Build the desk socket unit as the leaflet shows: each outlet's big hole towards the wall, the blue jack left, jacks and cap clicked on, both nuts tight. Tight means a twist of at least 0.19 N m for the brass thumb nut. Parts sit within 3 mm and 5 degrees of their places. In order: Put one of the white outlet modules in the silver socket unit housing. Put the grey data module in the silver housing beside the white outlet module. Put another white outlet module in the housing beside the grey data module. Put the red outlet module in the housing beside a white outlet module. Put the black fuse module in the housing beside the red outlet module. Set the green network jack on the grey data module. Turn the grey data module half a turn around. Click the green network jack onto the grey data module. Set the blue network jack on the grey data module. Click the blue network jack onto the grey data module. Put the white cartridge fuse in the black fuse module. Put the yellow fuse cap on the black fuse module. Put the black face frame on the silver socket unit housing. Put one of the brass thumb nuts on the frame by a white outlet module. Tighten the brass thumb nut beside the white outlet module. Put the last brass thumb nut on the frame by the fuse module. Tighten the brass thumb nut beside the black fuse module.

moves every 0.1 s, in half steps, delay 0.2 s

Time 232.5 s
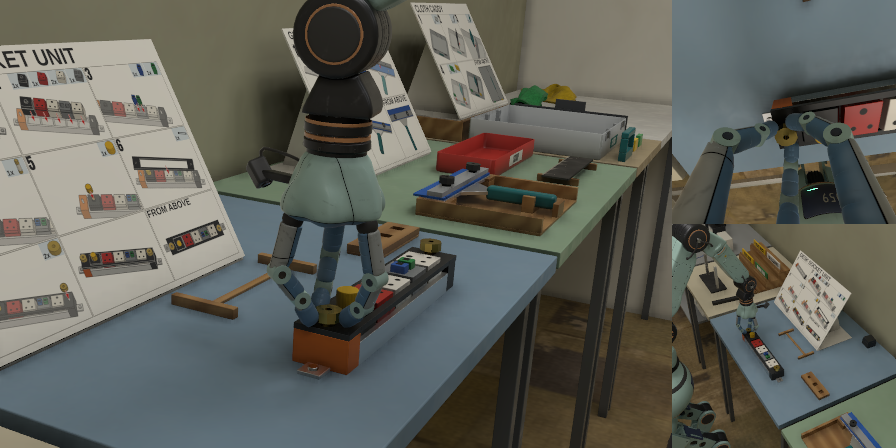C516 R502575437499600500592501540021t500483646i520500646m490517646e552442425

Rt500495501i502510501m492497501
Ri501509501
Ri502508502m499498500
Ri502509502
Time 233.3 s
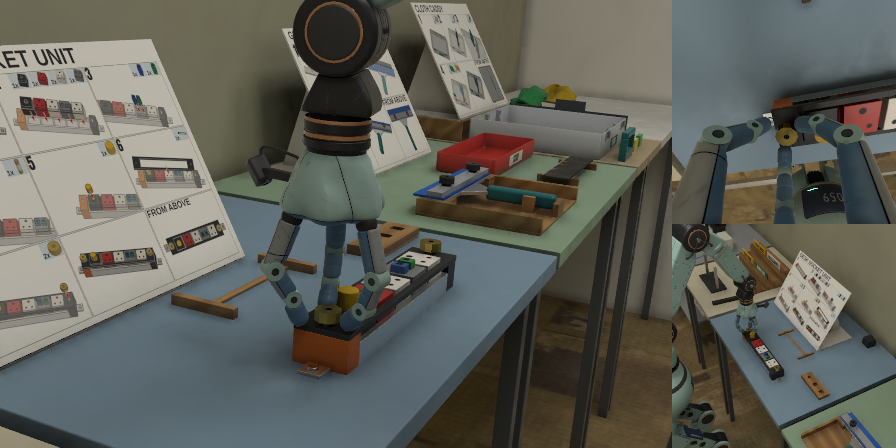C516 R502573437499600500592501539035t500475647i523512646m478513647e555440424

R512416521510452514500i500499500
R516402526514438518500i499495499
R519410528518430515500i499495499
R521428532522422511500
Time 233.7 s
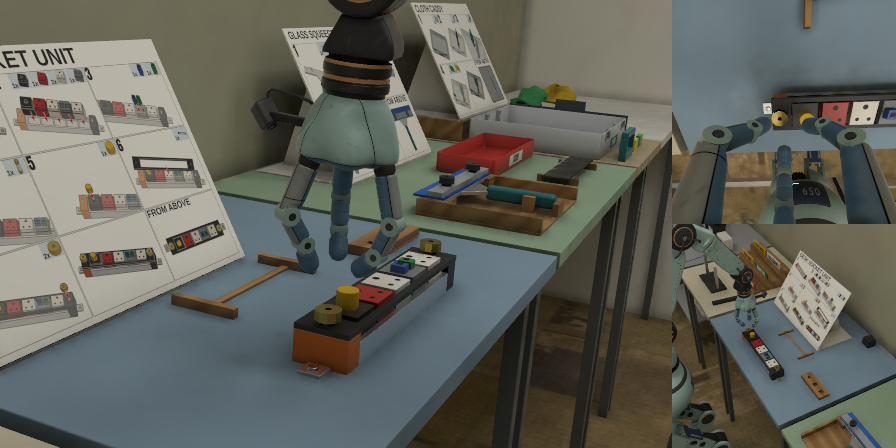C516 R504557440490599504578505563038t500475647i524518648m478513647e573432420

R519452535523422506500i499498500
R517472534525422503500
R516486529523432502500
R512496521517448500500
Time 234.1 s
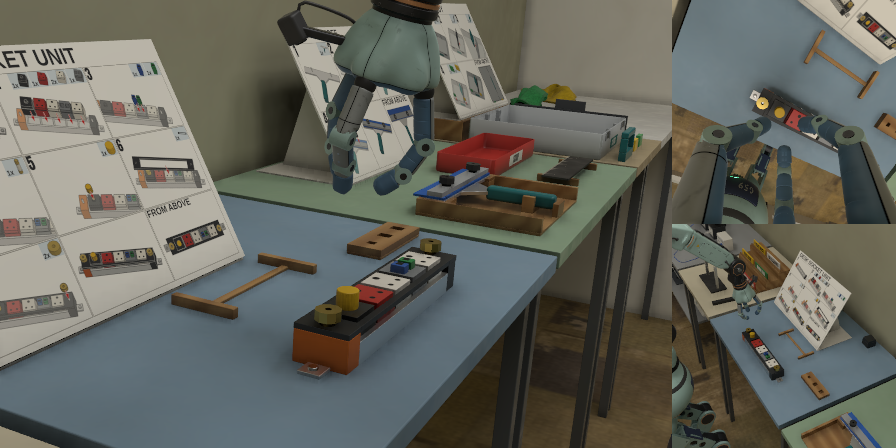C516 R507543447478597510537499593036t500475647i523514647m478513647e585429416

R507500515513468499500
hold
hold
R500500500500500500500
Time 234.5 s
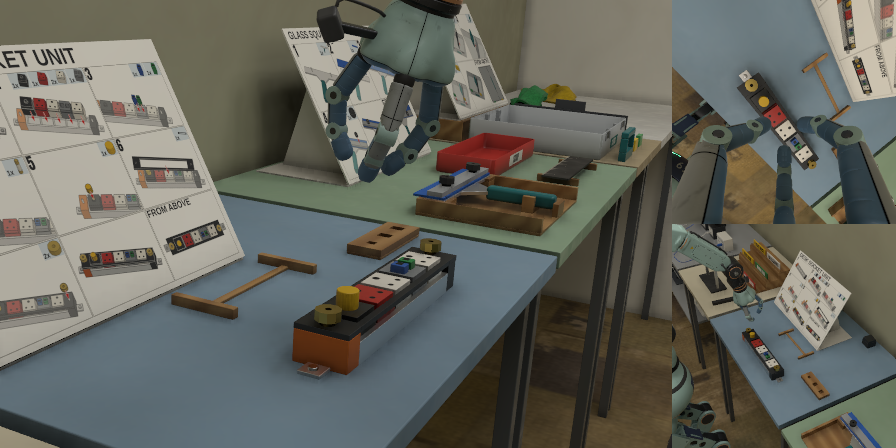C516 R510541452473595513498486599035t500475647i522513647m478513647e590429414

hold
hold
hold
hold
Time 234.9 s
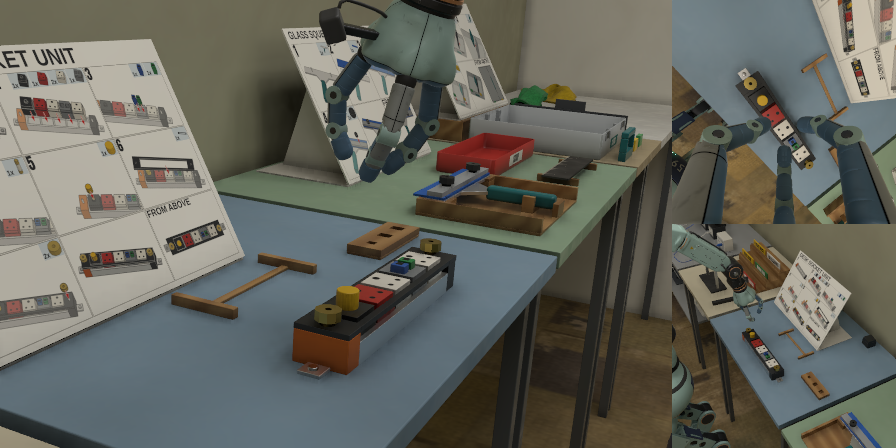C516 R510541452473595514497485599035t500475647i522513647m478513647e590429414

hold
hold
hold
hold
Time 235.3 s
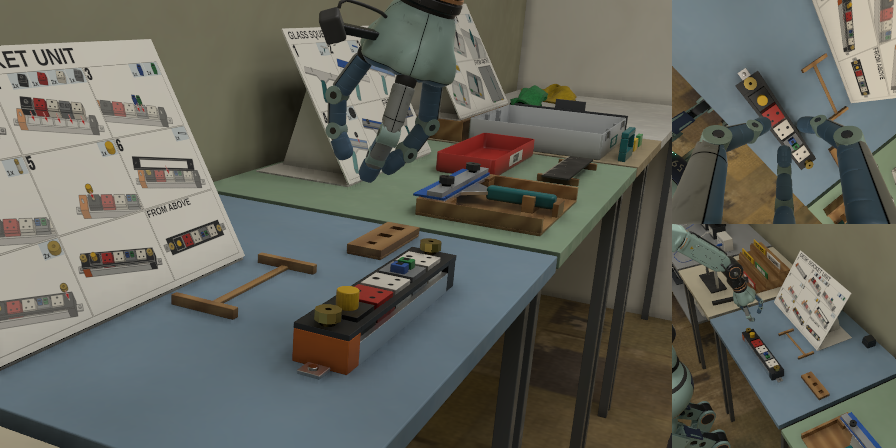C516 R510541452473595514497485599035t500475647i522513647m478513647e590429414

hold
hold
hold
hold
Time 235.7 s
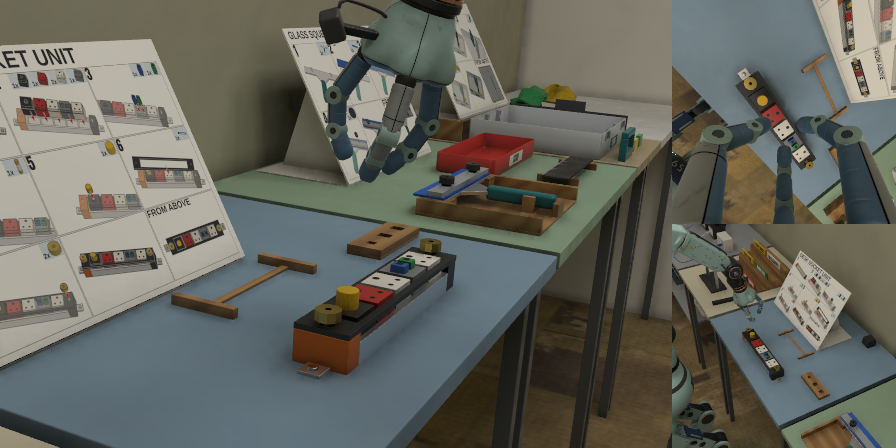C516 R510541452473595514497485599035t500475647i522513647m478513647e590429414

done
